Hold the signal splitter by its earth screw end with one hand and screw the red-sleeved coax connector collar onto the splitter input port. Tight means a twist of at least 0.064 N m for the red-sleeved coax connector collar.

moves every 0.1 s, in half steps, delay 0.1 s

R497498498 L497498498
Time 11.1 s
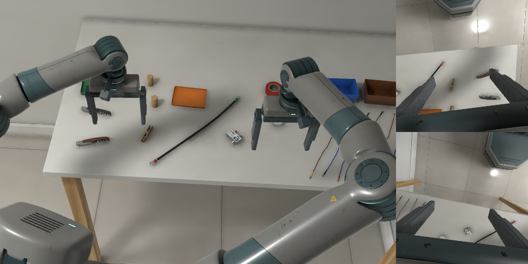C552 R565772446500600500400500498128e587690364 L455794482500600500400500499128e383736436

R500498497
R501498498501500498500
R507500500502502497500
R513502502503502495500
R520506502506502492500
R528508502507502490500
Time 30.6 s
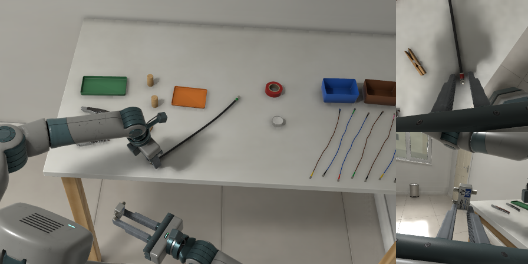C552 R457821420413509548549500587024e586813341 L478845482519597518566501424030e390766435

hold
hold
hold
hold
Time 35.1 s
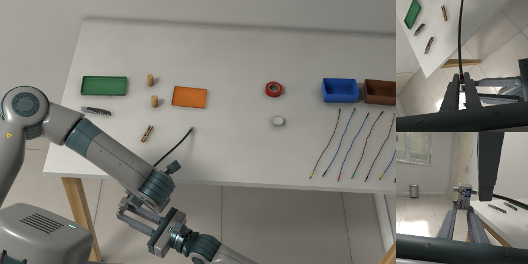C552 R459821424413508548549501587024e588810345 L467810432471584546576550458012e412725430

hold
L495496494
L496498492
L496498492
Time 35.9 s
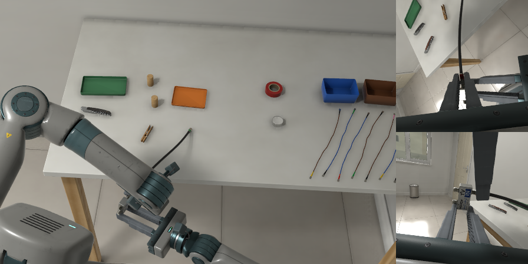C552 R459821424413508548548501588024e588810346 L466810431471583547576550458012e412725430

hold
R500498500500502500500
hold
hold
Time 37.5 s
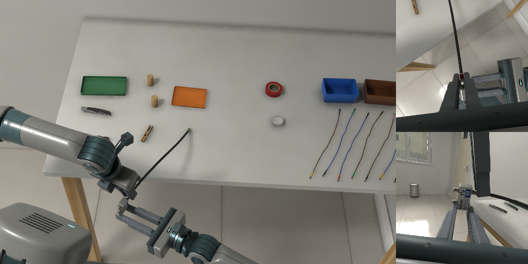C552 R458821424413509548548501588024e588810345 L466810430526595515586484452012e365742435

L498498496460500432500
L498498496461500431500
L496498495463498432500
L496496495463498432500
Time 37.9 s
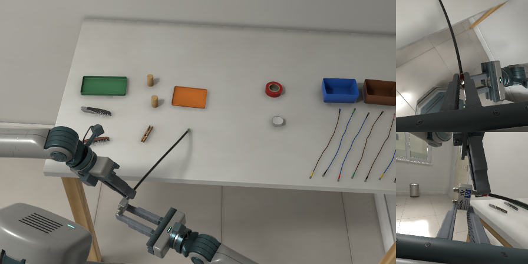C552 R458821424413509548548501588024e588810345 L466810430561579495571442460012e341763427

L496496495463498432500
L497498498461500433500
L497498498467498442500
L496500499474498454500
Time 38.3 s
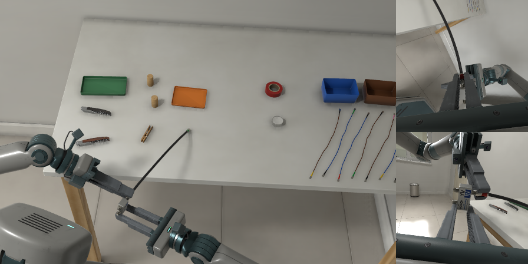C552 R458821424413509548548501588024e588810345 L467809430588542480538410479012e328793410

L496500499485498472500
L496500499
L497500500498500496500
L498500503
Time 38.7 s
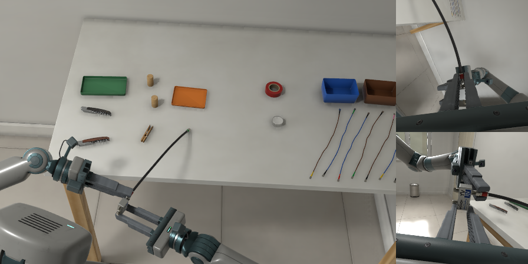C552 R458821424413509548548501588024e588810345 L467809430594526478523404487012e329801404

hold
hold
hold
hold
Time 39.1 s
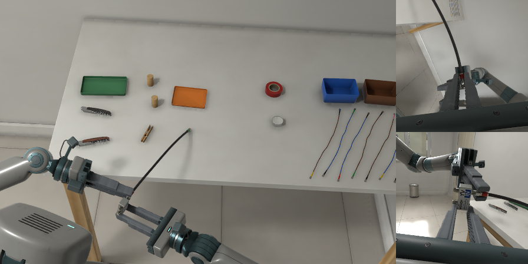C552 R458821424413509548549501587024e588810345 L467809430594525477523403488012e329802404

hold
L494500498502500504512
L495500497509500519500e492448529
L495500497519502538500
L498500496530504558500e515368582
L500502497537506573500
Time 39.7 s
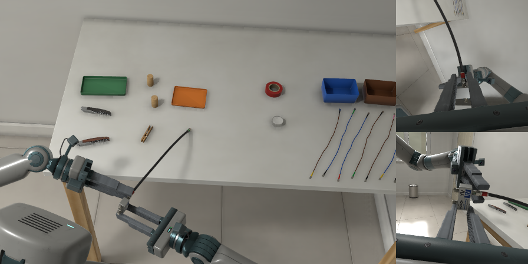C552 R459821424413508549549501587024e588810345 L466810430592533478530406484024e328795408

L500502497541508583500
L498504499544508597500
L496504502545508606500
L493506503545508613500
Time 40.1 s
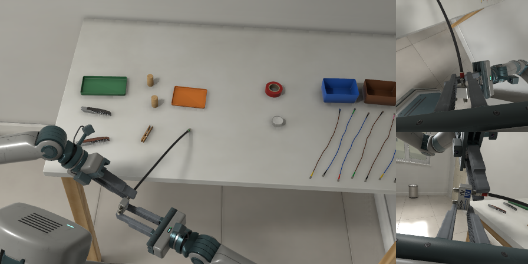C552 R459821424413508549549501587024e588810345 L467811429567573486565433464024e339769425

L492504504541506615500e750316555
L489504502537502614500e766342522
L486502502532500614500
L486500500531498601500
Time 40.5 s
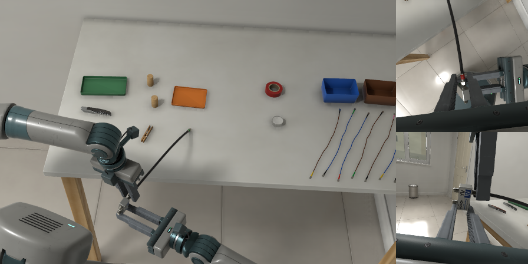C552 R459821424413508549549501587024e588810345 L466812430509599505588494452024e376738436

L488496499531498584500
L492494497525498555500
L495496497515500528485
L496498495498500496500
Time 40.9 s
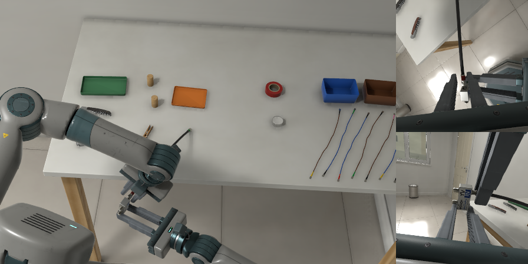C552 R459821424413508549549501587024e588811345 L465812431460589522578546457024e411728431

L498500496484500471500
L502502494468500445500
L506502492457500423500
L509502491447500406497e269600528
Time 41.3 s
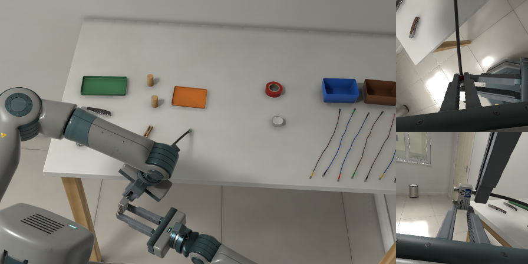C552 R459821424413509548549501587024e588811345 L465812431468593517582536455011e404729433

L510498490440500394497e254636504
L510496490438500390497
L510492490438500387500
L509490491440500391500
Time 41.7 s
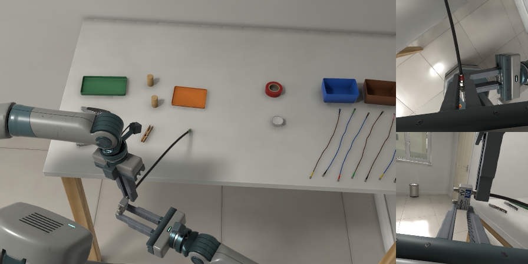C552 R458822424413509548548501588024e588810345 L466813429524596486584472454011e366748435

L506488492442498395500e377706410
L503488495446498403500e422692406
L501490498456496417500e459666412
L499492502466498434500e488634427
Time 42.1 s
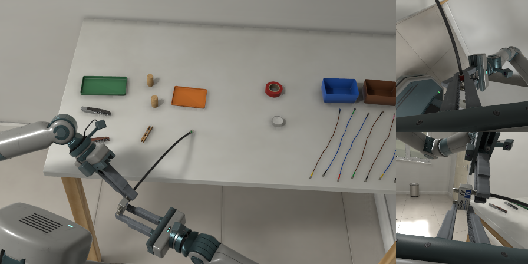C552 R458821424413510548548501588024e588810345 L468811428572556459549417473011e342782422

L496494502479498461500e498582454
L496498502493498485512
L494500501508498516500
L496502499524500542500
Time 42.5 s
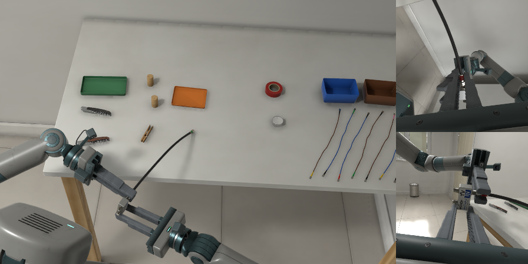C552 R458821424413509548549501587024e588810345 L468810428584527453524404487023e341799413

L497504498539502567500e524388566
L496506499549502586500
L493508503557500599500
L491504506561498607500
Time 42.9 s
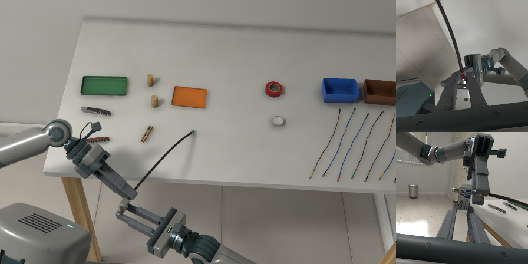C552 R459821424413508549549501587024e588810345 L468811428570559460551419472023e343784422

L487504508563498611500
L485500507563500611500
L484498508563500611500
L485496507561500607500
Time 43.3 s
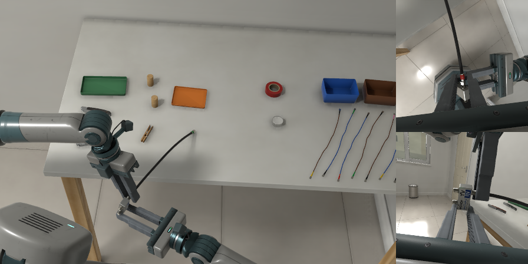C552 R459821424413508549549501587024e588810345 L466813429513599492587485452023e378744437

L488494504553500594500e734398467
L490492500543500575500e697416454
L491492499527500549500e631444461
L494494498514500522486e566466476
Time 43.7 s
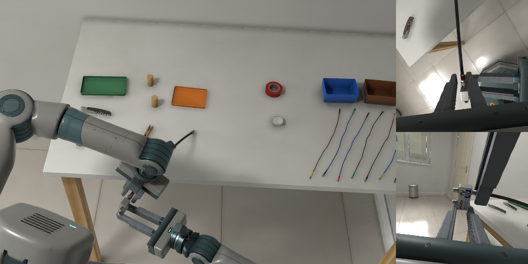C552 R459821424413508549549501587024e588811345 L465812431466592518581539455023e406731433

L495500497496500492500
L498502496482500467496
L502502494465500438500
L505502493453500418500
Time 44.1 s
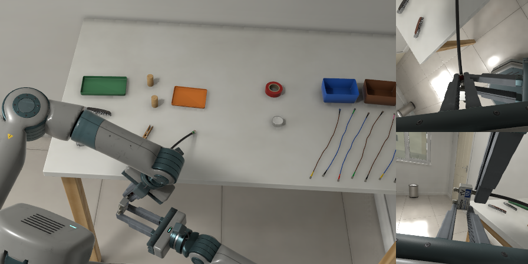C552 R459821424413509549549501587024e588811345 L465812430462590521579543457011e410727431

L509500491445500402500
L509498491440500394500
L510494490438500390500e268682470
L510492490439500388500e296704441
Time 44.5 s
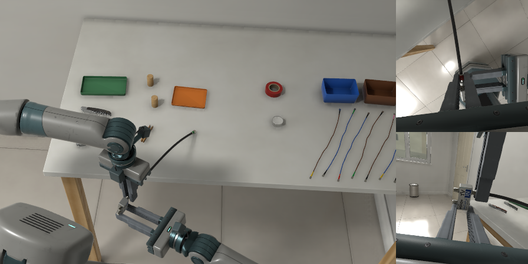C552 R458822424413509548549501587024e588811345 L466813430511599493587486452011e373742436

L509490491440498391500e339704423
L506490495444498396500e386706409
L502488497450498405500e431692407
L500490500456498420500e469672412
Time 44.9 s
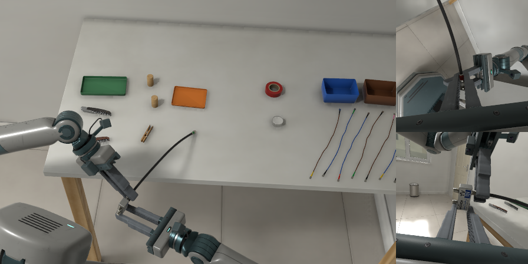C552 R458822424413510548548501587024e588810345 L468811428565566462558425469011e344775426

L497492500468496441500e495638428
L496496502481498464500
L496498502497498490513
L494500501513500519500
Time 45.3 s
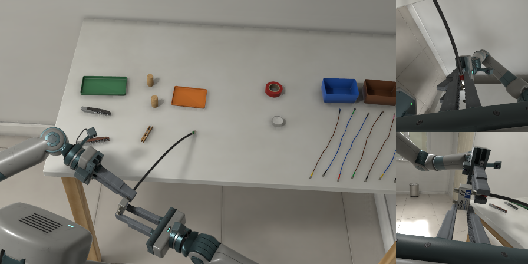C552 R458822424413509548548501587024e588810345 L468810428584528453525404487011e341799413

L493504500528500547500e502416548
L494506498541500573500e530380572
L494508501552500593500
L492506504558500605500
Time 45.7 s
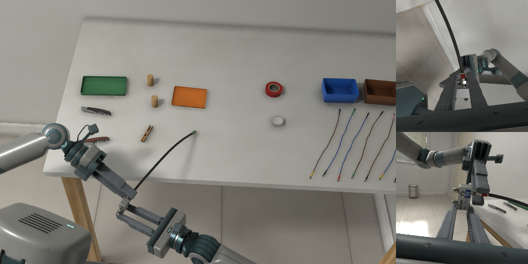C552 R459821424413508549549501587024e588811345 L468811428576549457543413476024e342790419

L490504507563500611500
L487502508565500612500
L485500507565500612500
L485498507564500610500
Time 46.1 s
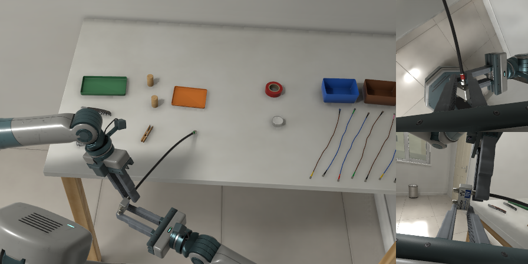C552 R459821424413508549549501587024e588810345 L467813429530593482582465455024e362758434

L487494505559500603500e747370484
L488492504551500588500e720390463
L490490500539500567500e673420456
L491494499523500541500e608452466
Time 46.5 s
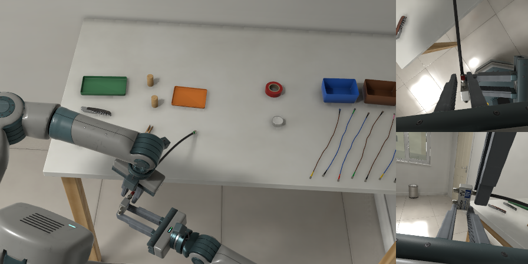C552 R459821424413508549549501587024e588811345 L465812430472595515583532454024e401734434

L494496498e552484483
hold
L497498498500500500500
hold
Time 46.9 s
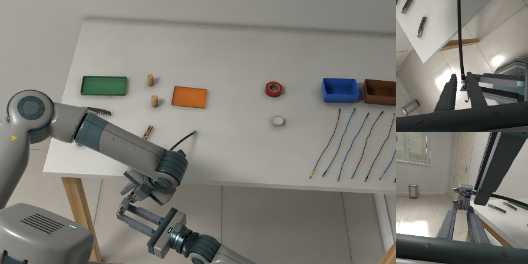C552 R459821424413508549549501587024e588811345 L464812431456586524576550458024e414728430

L501498496501500498485
L501500496492500487500
L500502497483500468496
L501504496467500442500
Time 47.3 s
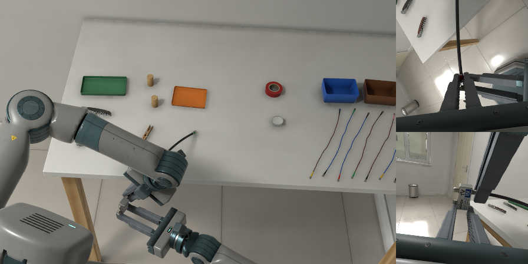C552 R459821424413508549549501587024e588811345 L465812430457587524576549458011e414728430

L503502495455500419500
L506500492445500402500
L509498491440500394500
L509496491440498391500e268674470
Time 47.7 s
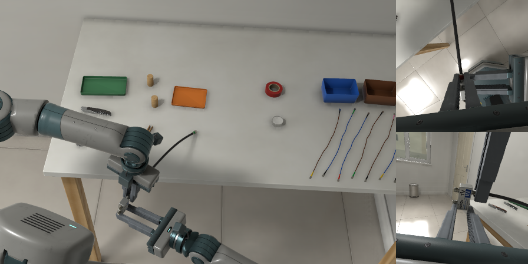C552 R458822424413509548549501587024e588810345 L466813430503600498587496452011e374744436

L510492490438498390500
L509490491442498392500
L506488495444498396500e386702409
L502488497450498405500e427686406
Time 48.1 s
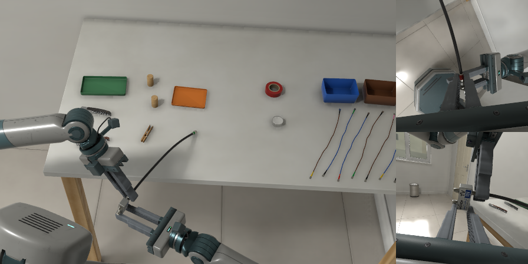C552 R458821424413510548548501587024e588810345 L468812428553579469569438463011e350768429

L500490500457498418500e465660414
L499492502468498438500e488626430
L496496502481498462500e500576456
L496498502495498489513
